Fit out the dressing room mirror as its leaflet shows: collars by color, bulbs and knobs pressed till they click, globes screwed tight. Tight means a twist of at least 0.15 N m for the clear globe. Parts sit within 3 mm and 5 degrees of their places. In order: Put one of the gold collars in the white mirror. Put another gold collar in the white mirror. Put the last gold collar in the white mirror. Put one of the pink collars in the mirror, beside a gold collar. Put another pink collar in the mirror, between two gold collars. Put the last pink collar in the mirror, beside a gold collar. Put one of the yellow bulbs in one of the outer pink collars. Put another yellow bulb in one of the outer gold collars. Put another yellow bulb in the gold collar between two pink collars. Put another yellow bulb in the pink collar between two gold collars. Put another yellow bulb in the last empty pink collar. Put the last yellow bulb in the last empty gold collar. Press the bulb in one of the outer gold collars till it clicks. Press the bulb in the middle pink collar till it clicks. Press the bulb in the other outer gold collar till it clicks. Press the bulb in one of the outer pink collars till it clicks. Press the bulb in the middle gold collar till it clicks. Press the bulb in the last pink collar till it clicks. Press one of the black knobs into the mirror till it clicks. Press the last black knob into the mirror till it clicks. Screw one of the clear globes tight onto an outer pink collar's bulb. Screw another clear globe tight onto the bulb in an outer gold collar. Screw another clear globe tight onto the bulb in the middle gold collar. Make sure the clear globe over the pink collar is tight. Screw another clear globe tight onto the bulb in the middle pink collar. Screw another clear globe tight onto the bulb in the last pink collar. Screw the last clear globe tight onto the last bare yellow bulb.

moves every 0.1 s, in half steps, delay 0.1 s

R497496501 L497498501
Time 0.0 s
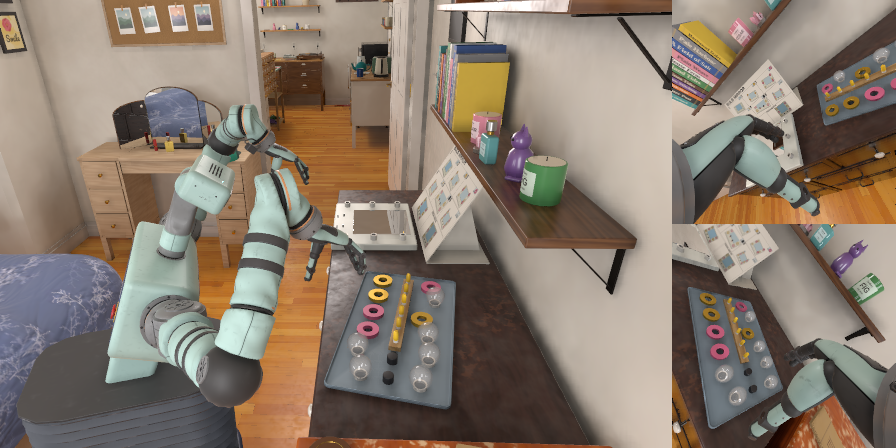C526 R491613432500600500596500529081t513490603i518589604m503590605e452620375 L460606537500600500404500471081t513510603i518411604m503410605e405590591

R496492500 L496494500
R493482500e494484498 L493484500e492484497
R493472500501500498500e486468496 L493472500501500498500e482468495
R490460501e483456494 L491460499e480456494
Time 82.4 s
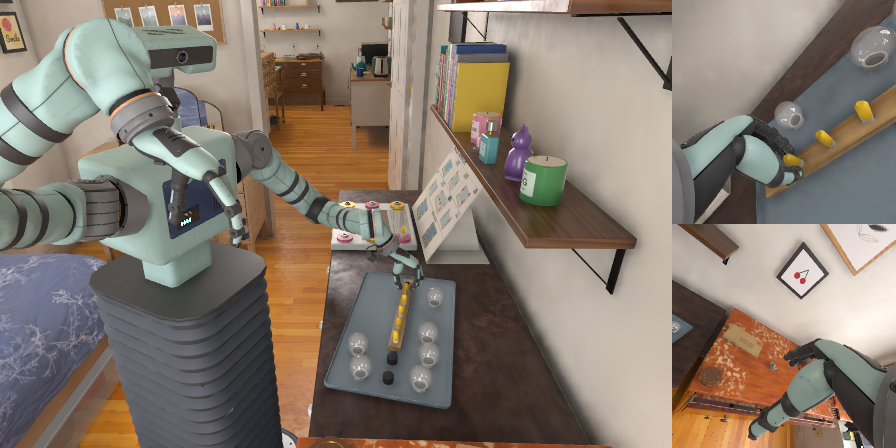C526 R456555366500600500588500452081t513490603i518589604m503590605e375552365 L539669503500600500400500508018t513477605i518449606m504445605e478639569

Lt500495499i500507499m500505500
Lt500495500i500507500m500505500
L499496502t500501500i500501500m500505500
Lm500505500
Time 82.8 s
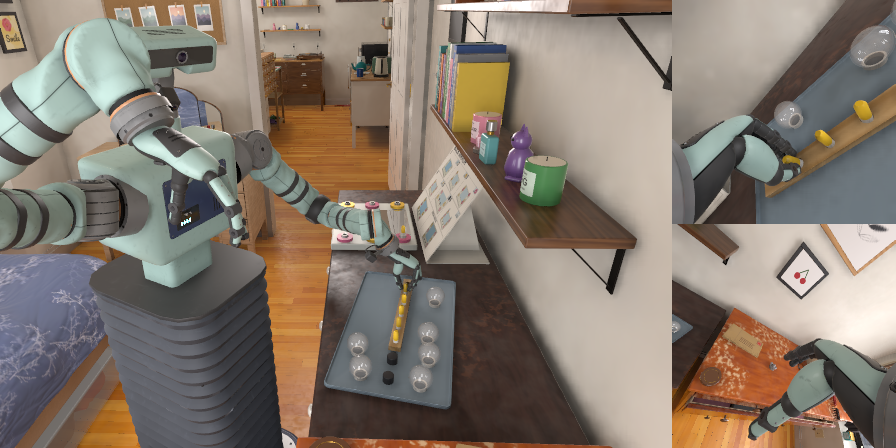C526 R456555366500600500588500452081t513490603i518589604m503590605e375552365 L538669503500600500400500508009t513473604i518454606m504450605e478640569

Lm500505500
Lm500505500
Lt500495499i499504499m500500499
Lt500494499i499505499
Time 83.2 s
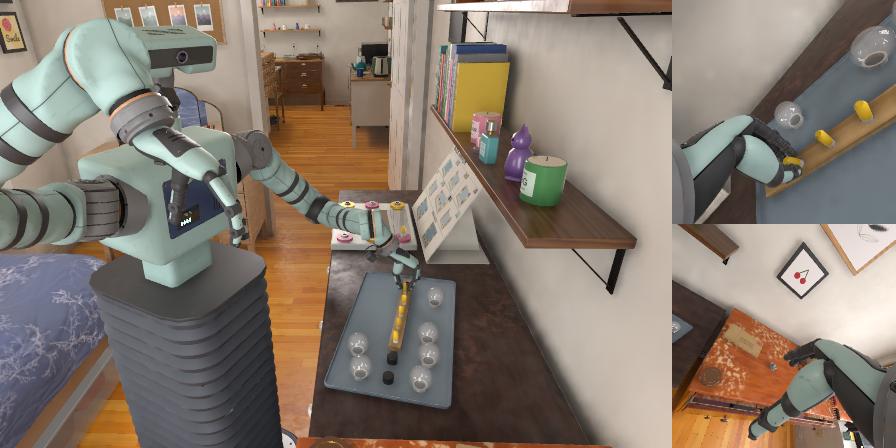C526 R456555366500600500588500452081t513490603i518589604m503590605e375552365 L539669503500600500400500508008t513475605i518454606m504456606e478639569

L499496502t500493499
L499486502t500495499
L499472502m500501500
L498458503t501496499
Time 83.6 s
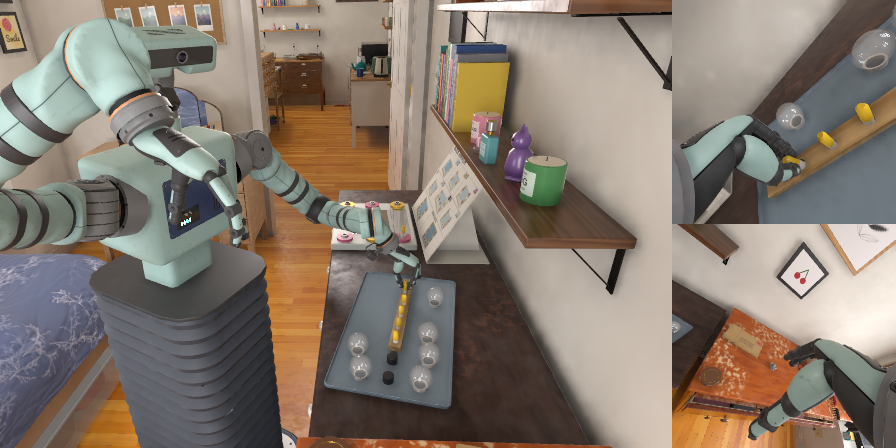C526 R456555366500600500588500452081t513490603i518589604m503590605e375552365 L539667503500600500400500508006t512473604i518454606m504454605e478639569

L499446509
L501432532500496500500
L504420562500490500500
L505436596500488500500
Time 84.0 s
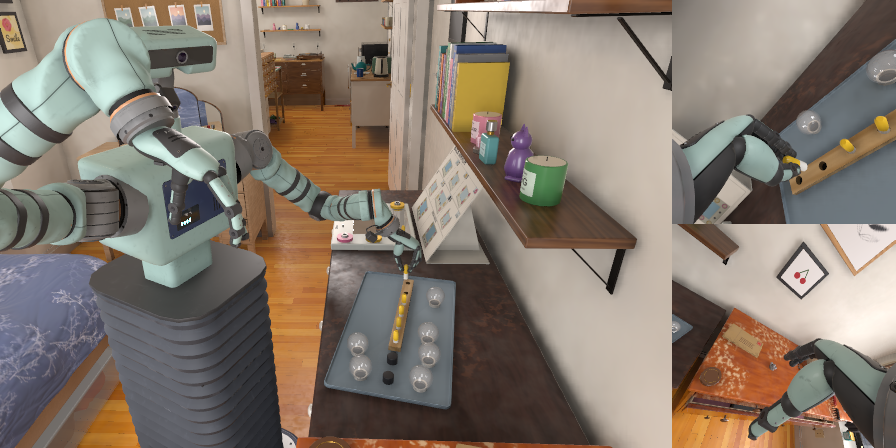C526 R456555366500600500588500452081t513490603i518589604m503590605e375552365 L539654508500600500400500506006t512473604i518455606m504455605e480637570

L508460621502486501500t501495499i500505498
L509480634502484501500t501494499
L508492636500482500500
L509498634500482500500
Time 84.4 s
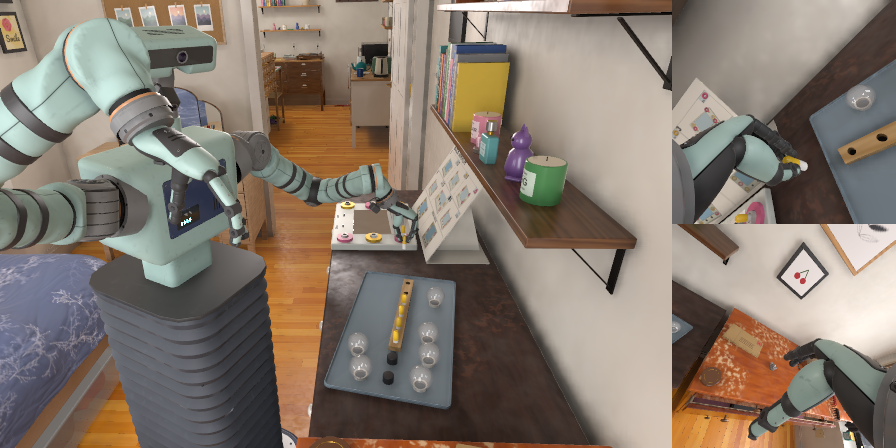C526 R456555366500600500588500452081t513490603i518589604m503590605e375552365 L541647534500600500400500495006t512473605i518455606m504455605e474631584

L511498632503482499500
L509498634503480499500
L509498634502480501500
L508498633502480501500
